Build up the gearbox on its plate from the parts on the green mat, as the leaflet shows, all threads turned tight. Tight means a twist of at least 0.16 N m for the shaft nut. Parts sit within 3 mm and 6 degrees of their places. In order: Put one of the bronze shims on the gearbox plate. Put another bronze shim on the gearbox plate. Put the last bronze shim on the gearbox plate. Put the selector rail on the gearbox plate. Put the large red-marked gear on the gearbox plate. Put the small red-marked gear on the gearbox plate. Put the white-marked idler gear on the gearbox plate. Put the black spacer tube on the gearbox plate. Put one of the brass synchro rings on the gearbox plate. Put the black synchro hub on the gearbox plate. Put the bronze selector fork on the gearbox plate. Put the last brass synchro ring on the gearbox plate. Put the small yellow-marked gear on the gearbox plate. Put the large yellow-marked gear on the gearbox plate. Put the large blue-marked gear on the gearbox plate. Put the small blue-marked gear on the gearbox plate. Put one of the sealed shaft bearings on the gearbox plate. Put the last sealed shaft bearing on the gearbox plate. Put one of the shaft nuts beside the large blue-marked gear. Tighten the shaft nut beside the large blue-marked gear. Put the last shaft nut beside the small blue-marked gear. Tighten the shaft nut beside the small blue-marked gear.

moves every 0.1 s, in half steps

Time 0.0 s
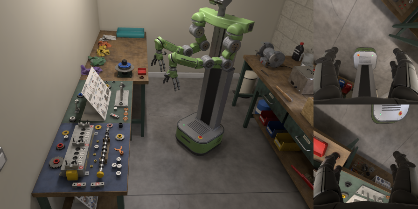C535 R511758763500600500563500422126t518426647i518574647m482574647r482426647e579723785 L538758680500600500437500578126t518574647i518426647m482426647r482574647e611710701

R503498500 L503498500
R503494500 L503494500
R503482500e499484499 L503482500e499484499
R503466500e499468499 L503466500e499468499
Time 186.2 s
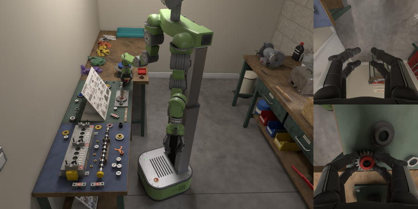C535 R434798759500600501400500495037t520473646i518527645m482526646r482472646e473712696 L527724461497593463600500491023t519519647i518480646m482480647r482520647e534717541

Rt500498500i500503501m500504501r500499500
Rt499493500i500509501m500509501r500494500
Rt499493500i500511501m500510500r500493500
Ri500509501m500510500
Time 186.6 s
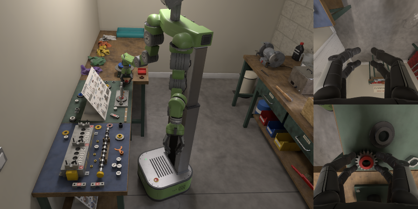C535 R434798758500600500400500495049t519468646i518533646m482532647r482468646e473712696 L527724461497593463600500491023t519519647i518480646m482480647r482520647e534717541

Ri500502500m500504500
R501494499m500500501
R501484499i500498500m500498500
R503472500
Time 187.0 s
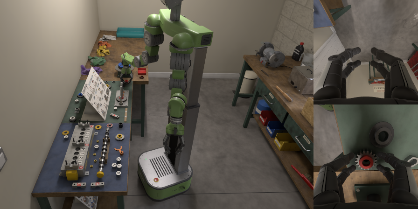C535 R434797758500600501400500495054t518466646i518536646m482536647r482466646e473712695 L527723461497593463600500491023t519519647i518480646m482480647r482520647e534717541

R503466500
R501468501
R501482499
R501494499
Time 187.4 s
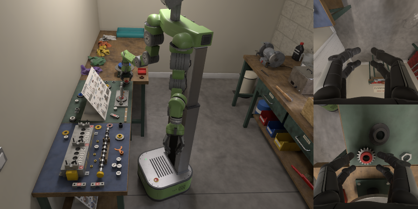C535 R434791758500600501400500495053t518466646i518535646m482535646r482466646e474711694 L527724461497593463600500491023t519519647i518480646m482480647r482520647e534717541

hold
hold
R506480486506500500500t500495500i500504500m500504500r500496500
R510460469513498502500t500490500i500509500m500510500r500490500
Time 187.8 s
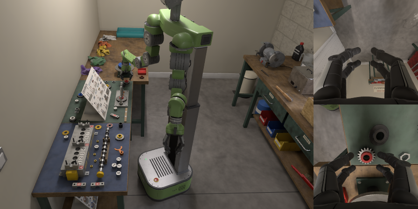C535 R435788757500600503400500495057t518463646i518537647m482536646r482464646e475712692 L527723461497593462600500491023t519519647i518480646m482480647r482520647e534717541

R513440455521500502500t500490500i500510500m500510500r500490500
R515426454528502501500
R508434474533504500500
R500454500535506500500
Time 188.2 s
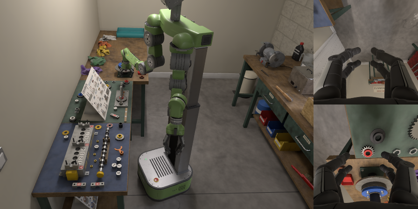C535 R437774751499597525400500496074t518455646i518545647m482545646r482456646e483716676 L527724461497593463600500491023t519519647i518480646m482480647r482520647e534717541

R493478525535504500500
R488500538535500500500e510506478
R488526538534496502500
R491542532532494503500
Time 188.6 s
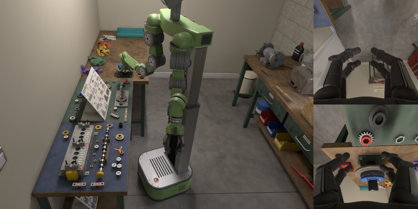C535 R434776759499587549400501496074t518455646i518545646m482545646r482455646e486718670 L527723461497593463600500491023t519519647i518480646m482480647r482520647e534717541

R496550520523494501500
R500548508513496502500
R501532501
hold
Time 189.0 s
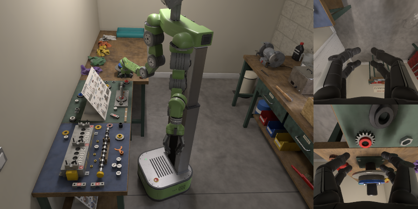C535 R434784761497583556400500494074t518455646i518545646m482545646r482455646e487721669 L527724461497593463600500491023t519519647i518480646m482480647r482520647e534717541

hold
hold
hold
R501518501
R501538501
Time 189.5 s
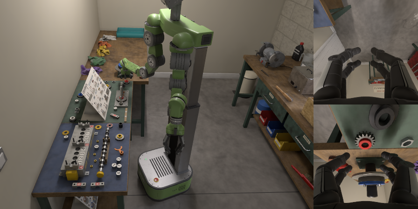C535 R434787761497583556400500494074t518455646i518545646m482545646r482455646e486722669 L527724461497593463600500491023t519519647i518480646m482480647r482520647e534717541

R503552500
R501552501
R503544500
R501530501
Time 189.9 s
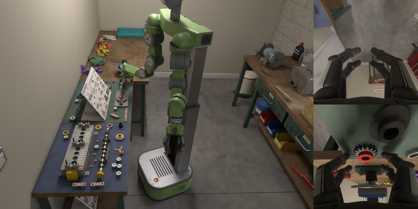C535 R434797761497583556400500494074t518455646i518545646m482545646r482455646e485723671 L527724461497593463600500491023t519519647i518480646m482480647r482520647e534717541

R501516499
hold
hold
hold
Rt500503500i500497500m500497500r500503500
